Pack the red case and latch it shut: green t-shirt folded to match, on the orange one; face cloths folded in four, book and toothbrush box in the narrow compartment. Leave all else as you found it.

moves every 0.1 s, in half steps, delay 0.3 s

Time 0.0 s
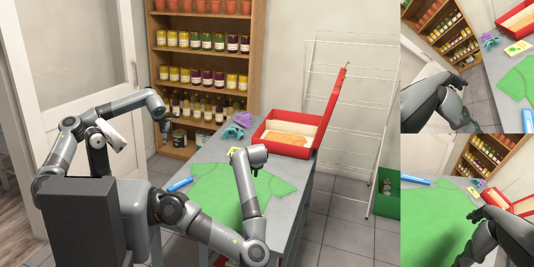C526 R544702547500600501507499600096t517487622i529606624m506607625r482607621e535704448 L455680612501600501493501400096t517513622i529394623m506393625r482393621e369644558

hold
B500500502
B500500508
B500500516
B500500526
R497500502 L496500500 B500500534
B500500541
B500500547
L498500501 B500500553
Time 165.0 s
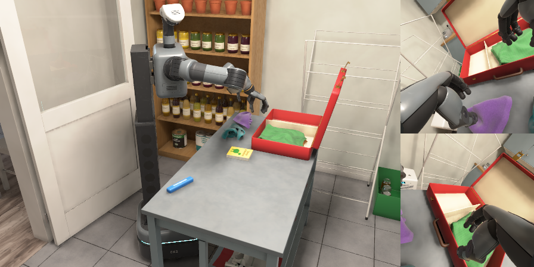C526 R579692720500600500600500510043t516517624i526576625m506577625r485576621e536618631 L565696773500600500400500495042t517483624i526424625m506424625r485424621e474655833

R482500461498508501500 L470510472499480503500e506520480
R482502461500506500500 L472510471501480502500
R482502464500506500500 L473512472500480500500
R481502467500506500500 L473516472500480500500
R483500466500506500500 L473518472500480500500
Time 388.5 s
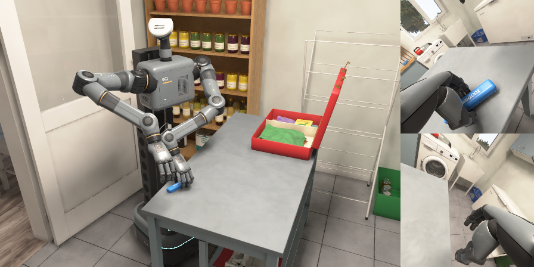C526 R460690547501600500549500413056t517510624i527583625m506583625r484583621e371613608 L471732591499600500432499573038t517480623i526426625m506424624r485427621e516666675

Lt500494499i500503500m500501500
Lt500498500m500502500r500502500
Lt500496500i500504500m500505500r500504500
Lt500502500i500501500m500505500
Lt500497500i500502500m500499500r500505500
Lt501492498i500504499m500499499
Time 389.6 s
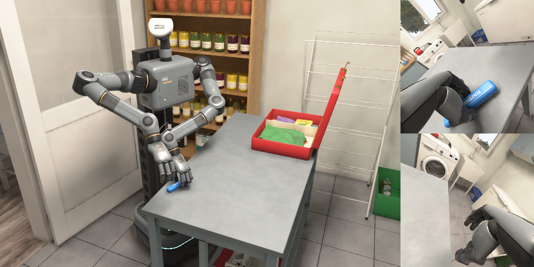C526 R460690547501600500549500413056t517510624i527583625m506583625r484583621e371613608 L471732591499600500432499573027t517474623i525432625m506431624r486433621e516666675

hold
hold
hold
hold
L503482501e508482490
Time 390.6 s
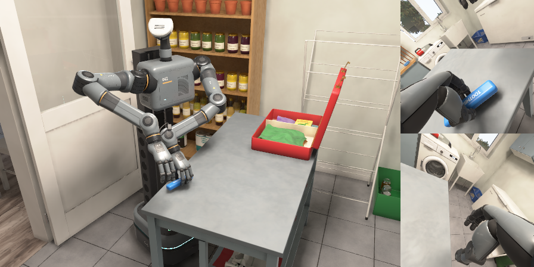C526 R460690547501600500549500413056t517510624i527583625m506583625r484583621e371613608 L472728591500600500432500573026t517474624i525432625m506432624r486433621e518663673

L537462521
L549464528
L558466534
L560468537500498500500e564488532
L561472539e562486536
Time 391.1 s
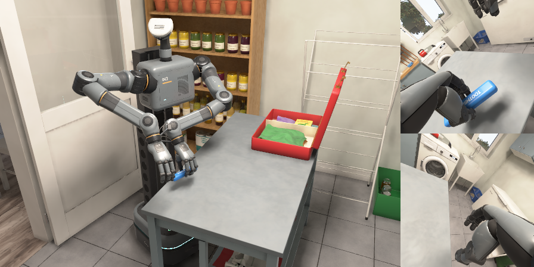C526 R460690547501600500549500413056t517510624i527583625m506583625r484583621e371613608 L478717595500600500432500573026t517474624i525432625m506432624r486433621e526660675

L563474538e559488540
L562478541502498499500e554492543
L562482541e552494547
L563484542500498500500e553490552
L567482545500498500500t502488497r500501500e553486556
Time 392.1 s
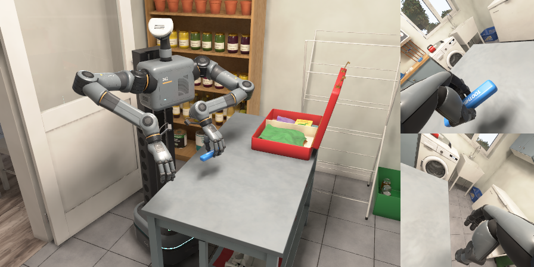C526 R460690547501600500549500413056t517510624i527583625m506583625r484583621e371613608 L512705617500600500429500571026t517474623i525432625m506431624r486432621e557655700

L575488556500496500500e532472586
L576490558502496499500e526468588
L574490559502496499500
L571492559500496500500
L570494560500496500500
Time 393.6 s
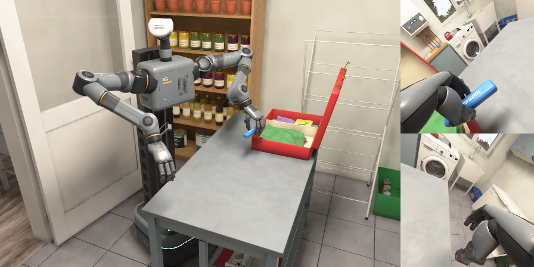C526 R460690547501600500549500413056t517510624i527583625m506583625r484583621e371613608 L568699667501600500423500563026t517474623i525432625m506431624r486432621e563625767

L563500569500494500500
L562500570500494500500
L559500569500494500500
L557500570500494500500
L555500570500494500500
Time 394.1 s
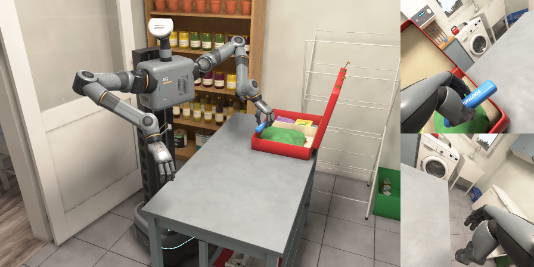C526 R460690547501600500549500413056t517510624i527583625m506583625r484583621e371613608 L585699686501600500420500559026t517474623i525432625m506432624r486433621e552610779

L552500569500494500500
L548498567500494500500t500489497r500501500
L548500567500494500500e480486510
L546500568502494499500e483490511
L543500567502494499500
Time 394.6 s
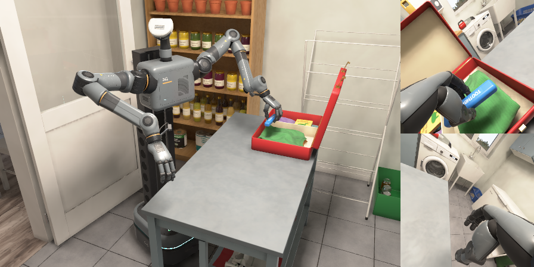C526 R460690547501600500549500413056t517510624i527583625m506583625r484583621e371613608 L600699705500600500417500555026t517474623i525432625m506432624r486433621e543601783

L543502570500492500500
L543504570500492500500
L544504572500492500500
L541504571500494500500
L539506568500494500500
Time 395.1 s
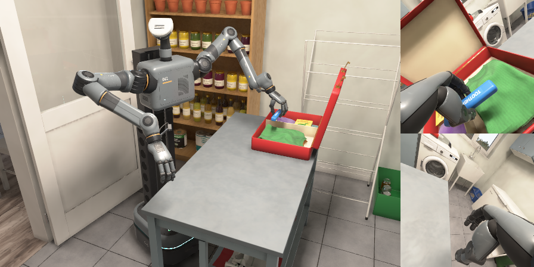C526 R460690547501600500549500413056t517510624i527583625m506583625r484583621e371613608 L612699723500600500413500550026t517474623i525432625m506431624r486432621e539597785

L537506564500494500500
L535508558500494500500
L531508551502494499500
L526508543502496499500
L520508535
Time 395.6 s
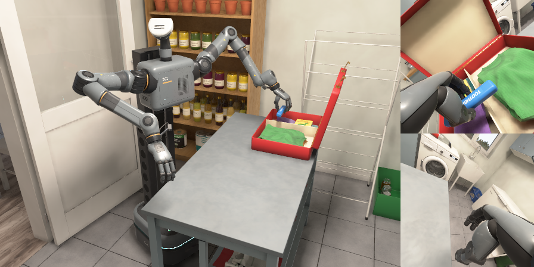C526 R460690547501600500549500413056t517510624i527583625m506583625r484583621e371613608 L622701742500600500411500545026t517474623i525432625m506431624r486432621e539596785

L516512528
L512514523
L512518518
L508522516
L508524512
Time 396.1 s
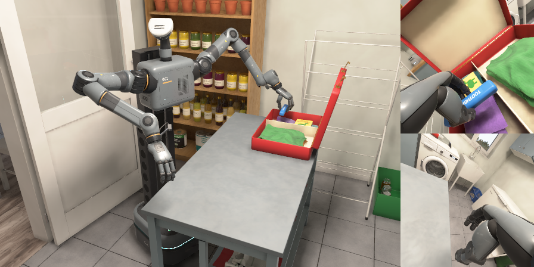C526 R460690547501600500549500413056t517510624i527583625m506583625r484583621e371613608 L628704752500600500410500543026t517474623i525432625m506431624r486432621e541599784

L505524508
L502516503
hold
hold
hold
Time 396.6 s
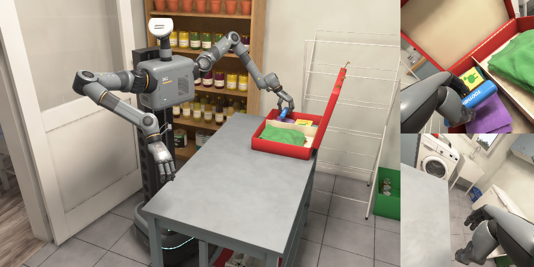C526 R460690547501600500549500413056t517510624i527583625m506583625r484583621e371613608 L630710756500600500410500543026t517474623i525432625m506431624r486432621e543604786

hold
L500500500
L500502500
R500502500
R500504500 L500502500t501490498r500503499
R500504500e500506500 L500502500e500504500
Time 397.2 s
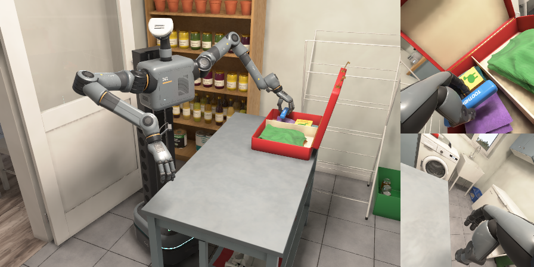C526 R460690547501600500549500413056t517510624i527583625m506583625r484583621e371613608 L630710756500600501410500543026t517474623i525432625m506431624r486432621e543605786

R500504500e498508501 L500504500e499506498
R498504501 L498504501
R500504500 L498504501
R500506500 L500504500
R500508500e500508500 L500508500e500508500
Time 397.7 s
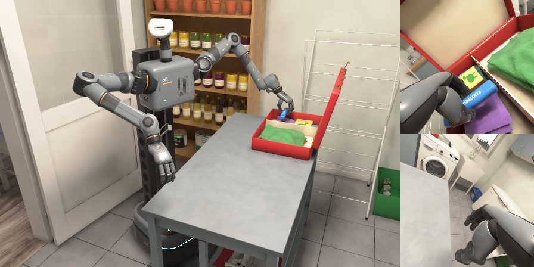C526 R460691547501600500549500413056t517510624i527583625m506583625r484583621e371614608 L630711756500600501410500543026t517474623i525432625m506432624r486433621e543606786

R500508500e498510501 L500508500e499508498
R500506500e498510501 L500508500
R500506500e500508500 L500506500
R498508501e500508500 L500508500
R500510500e500508500 L500508500
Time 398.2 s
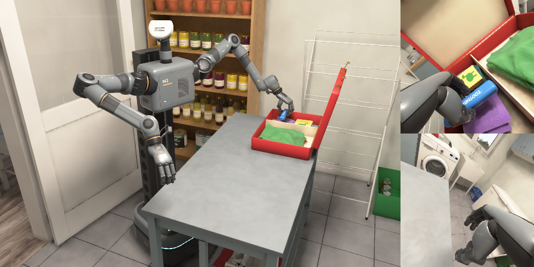C526 R461693547501600500549500413056t517510624i527583625m506583625r484583621e371615608 L630713756500600501410500543026t517474623i525432625m506432624r486433621e543607786

R499510498e500510500 L500508500
R499508498e500510500 L500510500
R500508500e500510500 L499510498e498510501
R500510500e500510500 L500510500e500510500
R500512500e500510500 L498510501e500510500
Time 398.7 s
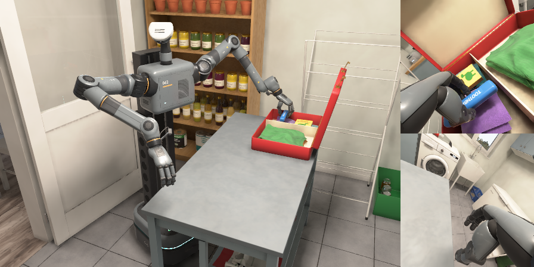C526 R460695547501600500549500413056t517510624i527583625m506583625r484583621e371618608 L630715756500600501410500543026t517474623i525432625m506432624r486433621e543610786

R500510500e500510500 L498510501e500510500
R500510500e500512500 L500510500e500510500
R498510501e498512501 L500510500e500510500
R498512501e500510500 L499510498e500512500
R500510500e500510500 L500510500e500512500
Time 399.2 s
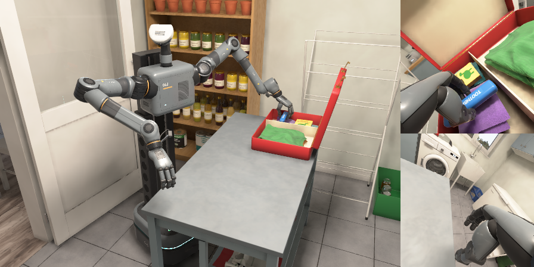C526 R461698547501600500549500413056t517510624i527583625m506583625r484583621e371620608 L629718756500600501410500543026t517474623i525432625m506432624r486433621e543612786

R500510500e500510500 L500510500e500510500
R500510500e500510500 L500510500e500510500
R500510500e500510500 L500510500e500510500
R500510500e500512500 L500510500e500510500
R500510500e500510500 L499510498e500510500
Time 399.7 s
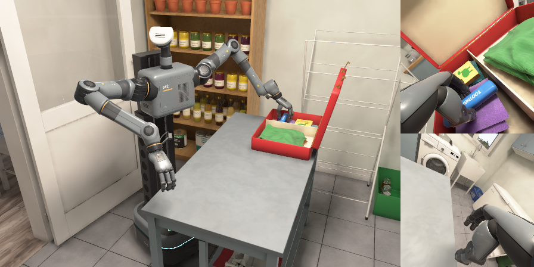C526 R460701547500600500549500413056t517510624i527583625m506583625r484583621e371623608 L630721756500600501410500543026t517474623i525432625m506432624r486433621e543615786

R500510500e500510500 L498510501e500510500
R500508500e500510500 L500508500e500510500
R498510501e500510500 L500508500e500510500
R498510501e500508500 L500508500e500510500
R500508500e500508500 L500508500e500508500
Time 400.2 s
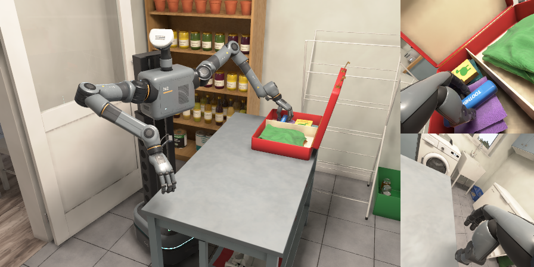C526 R461704547501600500549500413056t517510624i527583625m506583625r484583621e371626608 L629724756500600501410500543026t517474623i525432625m506432624r486433621e543618786

R500500500 L500500500
Lt501488498i499508498m500503500r500501500
hold
hold
hold
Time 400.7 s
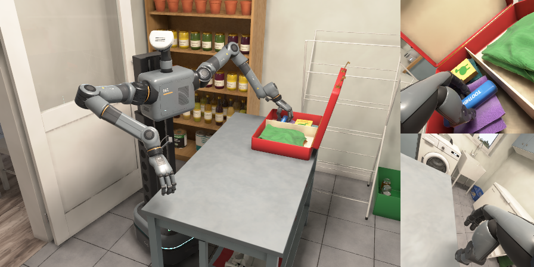C526 R460705547501600500549500413056t517510624i527583625m506583625r484583621e371628608 L629725755501600501410500543026t517474623i525432625m506432624r486433621e543620786

Lm500502499
Lt500494499i500504499m500501500r500501500
Lt500501500i500499500m500500501r500499500
Lm500499500
hold
L500500500t500501500r500499500
L500496500498500501500i500499500m500499500
L501488502t500507500i501493500m500494500r499494500
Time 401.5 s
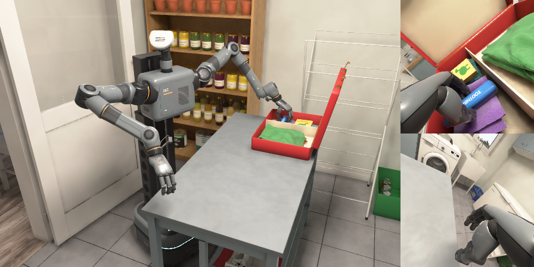C526 R460705547501600500549500413056t517510624i527583625m506583625r484583621e371628609 L629725755500600501410500543028t517475624i526431625m506431625r485432621e543620786

L501478502t500503500i500497500m500497500r500497500
L500464500t500506500i501494500m500493500r499493500
L497454499499498498500t500501500i500500499m500498500r500498500
L498444501498500497500t500506500i501495500m500493500r499493500
L499440498497500495500t500501500i500499500m500499500r500499500
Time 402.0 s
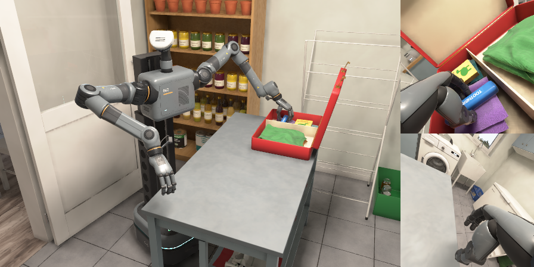C526 R460705547501600500549500413056t517510624i527583625m506583625r484583621e371628609 L630722756500600500410500543037t517480624i526426625m506427625r485427621e543617785

L497442499497500492500t500506500i501494500m500494500r499494500
L495446496497500492500t500502500i500499500m500499500r500499500
L490448492496502493500t500506500i501495500m500495500r500495500
L486448485495502492500t500502500i500498500m500499500r500499500
L483448480493502490500t500504500i500496500m500497500r500496500
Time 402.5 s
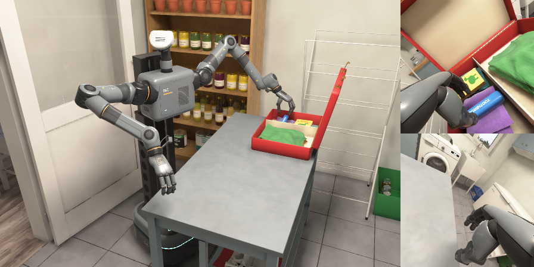C526 R460705547501600500549500413056t517510624i527583625m506583625r484583621e371628609 L629708755504600498410505542046t517484624i526422625m506421625r485422621e537608784

L479448478493504490500r500498500
L476450477494504487500t500503500i500497500m500497500r500497500
L478454476494504487500r500498500
L486472483496502493500
hold
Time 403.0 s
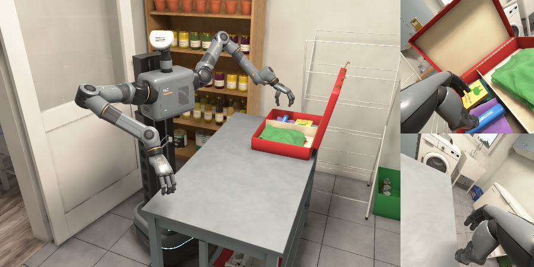C526 R460705547501600500549500413056t517510624i527583625m506583625r484583621e371628608 L626694751513599494411514544056t516490624i527417625m506417625r484417621e526603787

hold
hold
hold
L498498501
R500496500e502492499 L498494501e499500506
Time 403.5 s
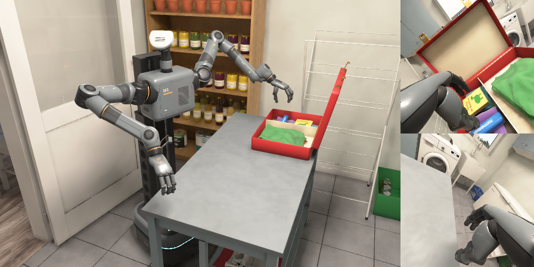C526 R460705547501600500549500413056t517510624i527583625m506583625r484583621e371628608 L623688747518598491413521545060t516491624i527415625m506415625r484415621e520603790

R500486500e502482499 L500486500e499490506
R500470500e500470500 L500472500e501472502
R500458500e498462501 L500458500e499458498
R500448500e498456501 L500446500e496448493
R500450500e498458501 L500452500e497452495
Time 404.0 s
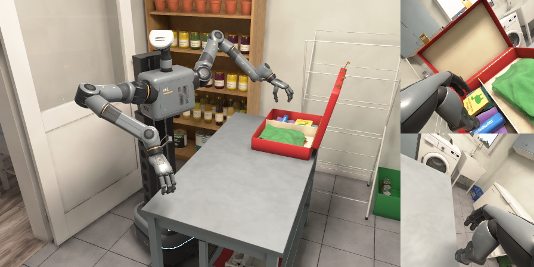C526 R460704547501600500549500413056t517510624i527583625m506583625r484583621e371626608 L623686748518598491413521545060t516491624i527415625m506415625r484415621e520602790

R500458500e500460500 L500460500e499458498
R500464500e500462500 L500464500e498462501
R500462500e500462500 L500462500e498462501
R500462500e500462500 L500462500e499462503
R500460500e500460500 L498460501e499460503
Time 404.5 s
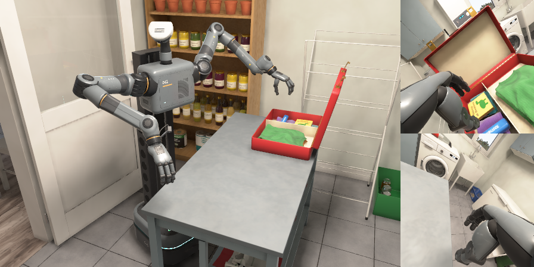C526 R460692547501600500549500413056t517510624i527583625m506583625r484583621e371615609 L623674747518598491413521545060t516491624i527415625m506415625r484415621e519590789

R500460500e502458499 L500460500e501460502
R500464500e502458499 L500464500e502462503
R500474500e502464496 L500474500e503472508
L500488500e502488506
Le501498502
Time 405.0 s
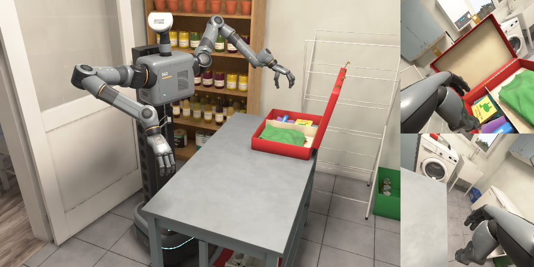C526 R460681547501600500549500413056t517510624i527583625m506583625r484583621e371605609 L623663748518598491413521545060t516491624i527415625m506415625r484415621e519580790

hold
hold
hold
B501500501
B507500509
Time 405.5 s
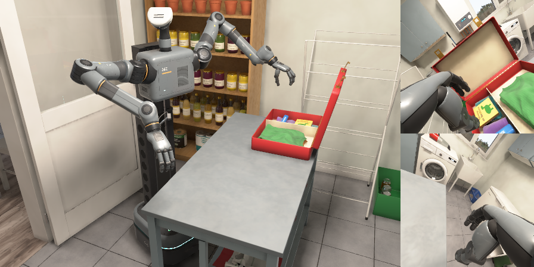C526 R460678547500600500549500413056t517510624i527583625m506583625r484583621e371600608 L623660748518598491413521545060t516491624i527415625m506415625r484415621e520576791

B518500525
R505502497 L503502498 B531501544
R511504495 B542502558
R514504496 L509506496 B548503566
L507504500500500500500 B550503567
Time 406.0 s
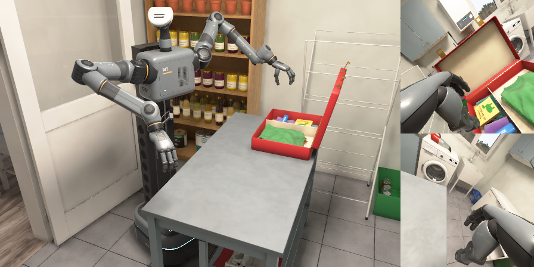C526 R466677546501600500552499414057t517510624i527583625m506583625r484583621e376600604 L623659751519598491412521542060t516491624i527415625m506415625r484415621e520576790

B547503563
B541502554
B532502541
B520501525
R493498500 L494498499
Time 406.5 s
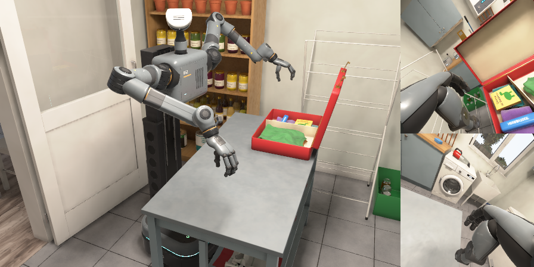C526 R525678539500600500570500429057t517510624i527583625m506583625r484583621e422600575 L630660775520598496404521520060t516491624i527415625m506415625r484415621e518577790

R488496500 L494496499
L493494500
hold
hold
L506504498
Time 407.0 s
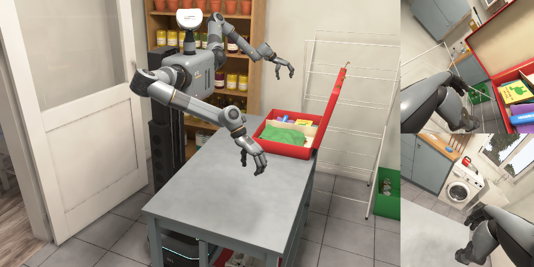C526 R546678540500600500576500435057t517510624i527583625m506583625r484583621e440600567 L630660783521598497403521512060t516491624i527415625m506415625r484415621e518577789

hold
hold
hold
hold
L502500499
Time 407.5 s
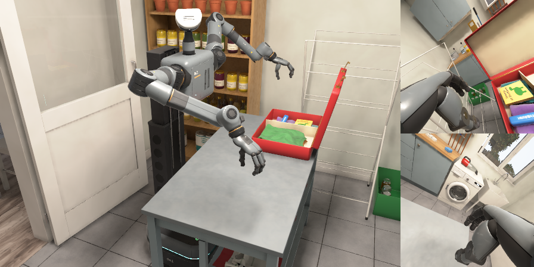C526 R545678540500600500576500435057t517510624i527583625m506583625r484583621e440600567 L630660783521598498403521512060t516491624i527415625m506415625r484415621e518577789

L510498493502502499500
L524494485505504497500
L538486471507506493500
L556478454511508491500
L573470436513510487500
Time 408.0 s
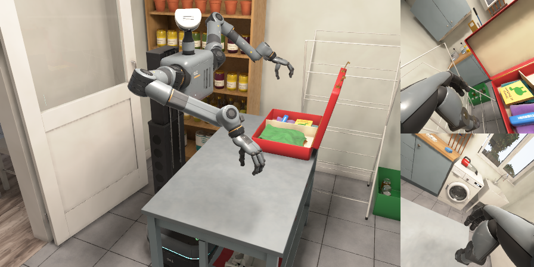C526 R545678540500600500576500435057t517510624i527583625m506583625r484583621e440600567 L631660783521598498403521513060t516491624i527415625m506415625r484415621e519577789

L584464417514510484500e557528506
L588456400514512481500e562536507
L584446386514512481500e570538502
L578436378511510481500
L568430370506508484500
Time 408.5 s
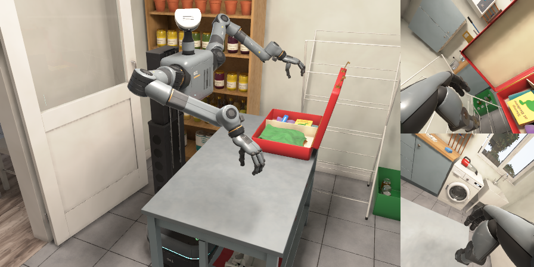C526 R545678540501600500576500435057t517510624i527583625m506583625r484583621e440600567 L647653769531595505407529523060t516491624i527415625m506415625r484415621e530580790

L554426367504506488500
L537424373500504493500
L521426386496504498500e569554474
L505430401494504502500e562562474
L493440419493506507500e557560470
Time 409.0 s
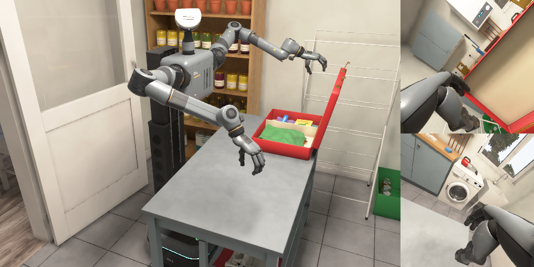C526 R545677540501600500576500435057t517510624i527583625m506583625r484583621e440600567 L668637737544589510414538533060t516491624i527415625m506415625r484415621e550592789

L485448436490508511500e546558472
L480454451490508514500e543554467
L477468465490508518500e535552470
L475472473490510518500e531548470
L476480482491512515500e523540476
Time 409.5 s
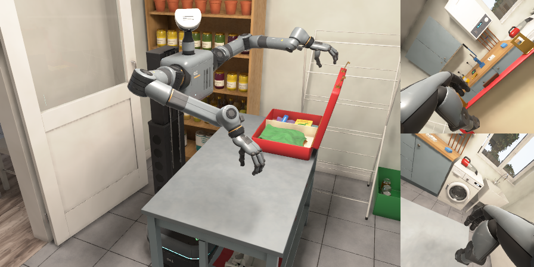C526 R545677540501600500576500435057t517510624i527583625m506583625r484583621e440600567 L669620712540592503414537535060t516491624i527415625m506415625r484415621e566608781

L480488491494510513500e517530479
L485492495495508510500e510522486
L491494497e508512490
L494498499499502503500e502506496
Le502504496
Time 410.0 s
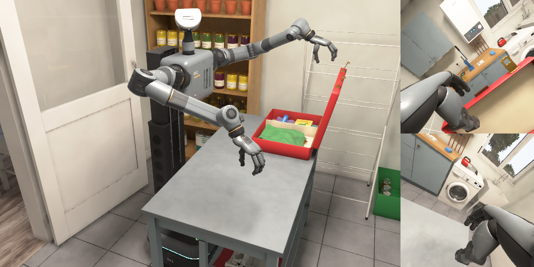C526 R545678540500600500576500435057t517510624i527583625m506583625r484583621e440600567 L662614705525596492412526540060t516491624i527415625m506415625r484415621e574620775

hold
hold
L505498497t500501500m500501500
L528500484501500502500t501499500r500501500
L549502468500500504500t501492500i500504500m500503500r500503500
